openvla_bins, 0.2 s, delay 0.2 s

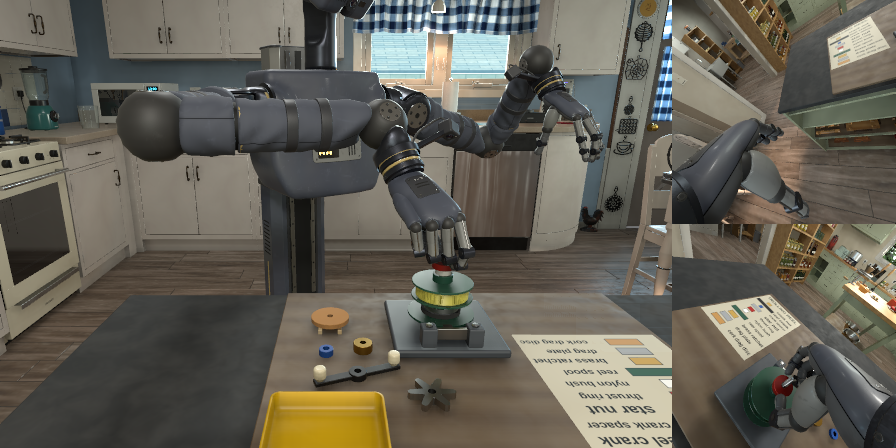R 152 59 639, 16 93 34, 38 26 -89, 18, tips 17 23 107, 17 70 108, 6 43 74, -10 40 66, -21 39 60. L 498 -156 1000, 0 96 28, -51 -24 83, 96, tips 15 12 123, 21 -106 124, 4 -106 125, -13 -107 122, -28 -104 102. Base. Camera 344, 0 -96 -28

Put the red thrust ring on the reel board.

128 127 128 128 128 128 33 128 129 128 129 127 128 128 128 128 128 128 128 128 128 128 128 128 128 128 128 128 255 128 128 128 128 128 128 128 128 128 128 128 128 128 128 128 128 128 128
